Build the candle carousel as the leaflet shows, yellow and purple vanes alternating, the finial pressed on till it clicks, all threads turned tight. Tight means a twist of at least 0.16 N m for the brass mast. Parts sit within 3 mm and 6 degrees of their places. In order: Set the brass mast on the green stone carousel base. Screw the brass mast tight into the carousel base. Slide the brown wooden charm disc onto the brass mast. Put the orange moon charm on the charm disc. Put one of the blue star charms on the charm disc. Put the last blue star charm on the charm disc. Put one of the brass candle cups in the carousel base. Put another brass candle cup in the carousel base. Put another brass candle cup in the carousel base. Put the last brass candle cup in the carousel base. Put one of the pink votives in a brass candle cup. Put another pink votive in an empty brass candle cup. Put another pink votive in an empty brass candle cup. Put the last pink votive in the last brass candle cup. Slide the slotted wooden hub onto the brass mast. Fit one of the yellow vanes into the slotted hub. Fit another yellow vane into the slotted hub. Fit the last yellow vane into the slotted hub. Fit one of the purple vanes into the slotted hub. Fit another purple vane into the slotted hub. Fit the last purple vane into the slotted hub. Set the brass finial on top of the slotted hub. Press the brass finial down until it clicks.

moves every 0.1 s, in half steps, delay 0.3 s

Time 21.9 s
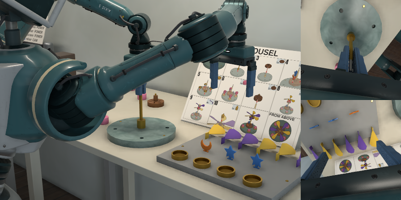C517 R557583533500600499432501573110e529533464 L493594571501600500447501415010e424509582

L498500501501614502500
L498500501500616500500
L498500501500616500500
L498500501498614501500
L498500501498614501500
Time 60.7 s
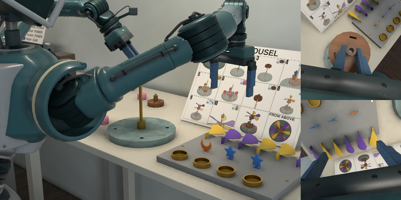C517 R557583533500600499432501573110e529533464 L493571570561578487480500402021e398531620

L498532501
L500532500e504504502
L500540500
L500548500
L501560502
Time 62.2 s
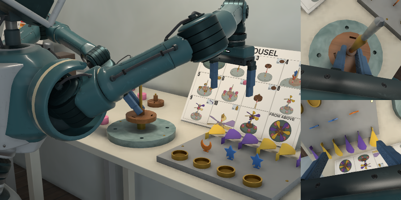C517 R557582533500600499432501573110e529533464 L493608570561578487480500402021e404545625

hold
hold
L500500500500500500500
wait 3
L500500500500500500513
hold
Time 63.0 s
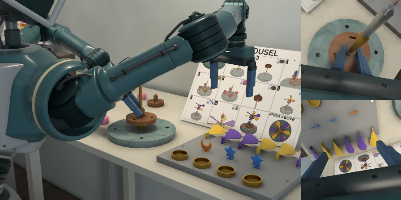C517 R557583533500600499432501573110e529533464 L493610570561578487480500402021e405547625

hold
hold
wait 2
R496496498497512502460 L488484503
R492496496493526507460 L471464507
R484504491492542513460 L452446515501496504500
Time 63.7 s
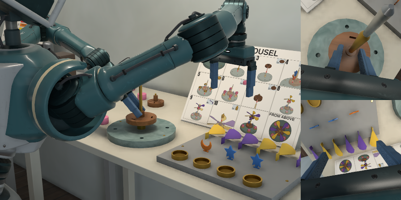C517 R557583533500600499432501573110e529533464 L493610570561578487480500402034e405547625

R477520487491556518460 L436440527501490512500
R472536483491566523460 L419452548503484522500
R468544485492570524460e505514482 L406468571504478531500e414476498
R467552486495570525460e510530469 L400484587503474537500e411490497
R465556488500570524460e512542453 L396494592501472538500e415504500
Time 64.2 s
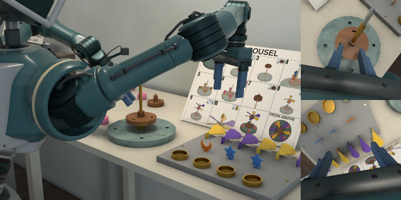C517 R554584531490599495456501590082e529533465 L483599573559580489483499401034e393541626

R468560488502570525461e509550443 L397502594499472537500e422516500
R469560490506570523500e506556433 L398506596497472538500e432520496
R473560492509568523500 L403510595495470539500e446520495
R479556495511564519500 L410510588494470541500e462518497
R487544499510550515500 L432508563494476533500e482510498
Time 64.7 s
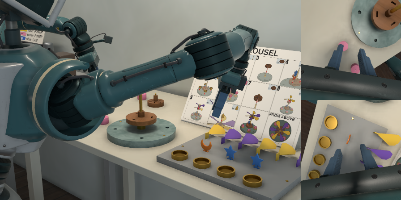C517 R545598528468594506520501598037e532542456 L457595596534594502506500400034e370540625

R493530500507534510500 L455506540494480526500
R497514499503518505500 L477504520497488517500
hold
hold
hold
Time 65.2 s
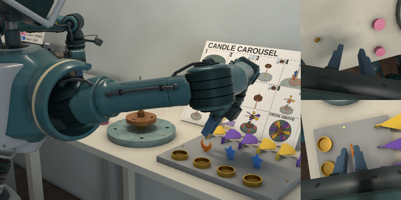C517 R539611526463587532566501575016e530553441 L437597615504600500529499404034e361544625

R500510500 L501500502
R498522501
R497524502
R498518504
hold
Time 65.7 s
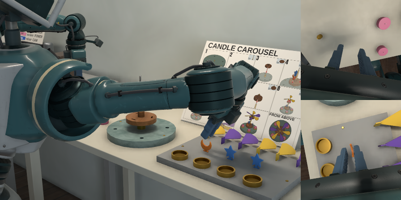C517 R539613526463587533568501574016e530554440 L436597616501600500531500405034e361544625

R500504500
R500512500
R500524500
R500526500
R500520500
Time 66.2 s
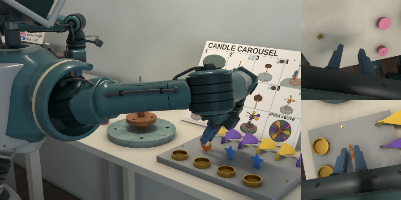C517 R539616527463587533568501574016e531555440 L437597616501600500531500405034e361544625

R500514500
R500508500
R500504500
hold
R500500500500500500484
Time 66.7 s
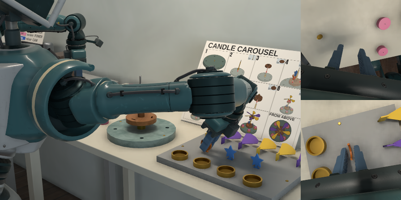C517 R539622527463587533567501574016e531556441 L437597616501600500531500405034e361544625

hold
hold
hold
hold
hold
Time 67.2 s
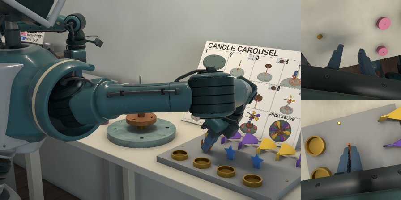C517 R539622527463587533567501574004e531556441 L437597616501600500531500405034e361544625

R500478500
R498454501
R485438510501500502500
R467434522503500505500
R438442547506498505500
R411454565507498507500
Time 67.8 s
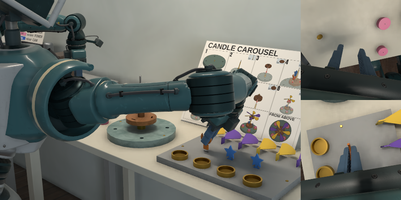C517 R538616527463587533568500574004e531555440 L437597616501600500531500405034e361544625

R398468574507500507500e509474542
R396480578508500509500e510472551
R393490580508500509500e511474563
R391496579508500509500e510476568
R395502576508502509500
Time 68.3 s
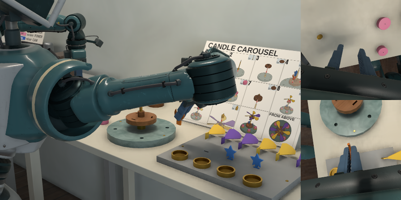C517 R518603542458583538567500574004e532550446 L437597616501600500531500405034e361544625

R404508572508502509500
R426518555507500507500
R451520535506500505500
R478514517
hold
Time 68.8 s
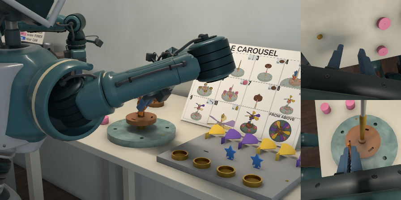C517 R490603562452577543567501574004e534544465 L437597616501600500531500405034e361544625

hold
R500500500
hold
R502504499
R503510498502498499500
R505512497
R503508498
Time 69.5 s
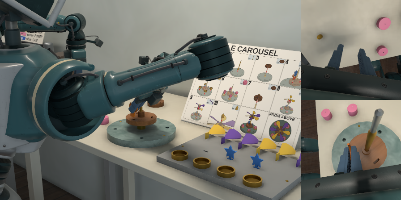C517 R486606565451575545568500574004e534545471 L437597616501600500531500405034e361544625

R503506498498500497500
R503504498494500495500
R500504500490500490500e490470521
R497506502485500486500
R496508505484500484500
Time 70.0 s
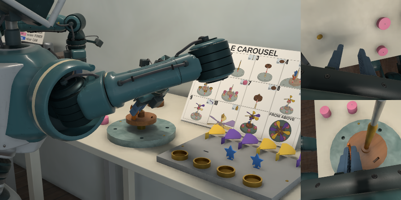C517 R487608564452575544567499574004e534546471 L437597616501600500531500405034e361544625

R498510504488500486500
R498510501493500490500
R498508501496500493500
R498506501
R500502500497500499500
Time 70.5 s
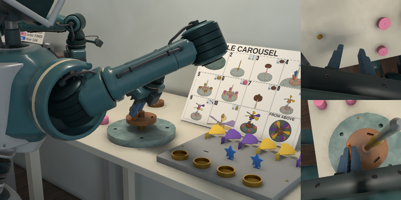C517 R486610565461585535567500575004e531537479 L436597616501600500531500405034e361544625

R500502500
hold
R500502500500500500510
R500502500500500500507
hold
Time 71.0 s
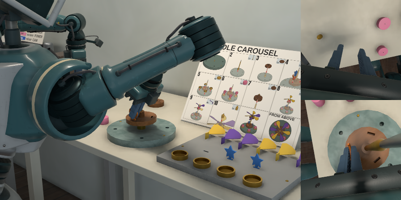C517 R486611565463587533566500575004e530536481 L437597616501600500531500405034e361544625

hold
hold
hold
hold
R500480500
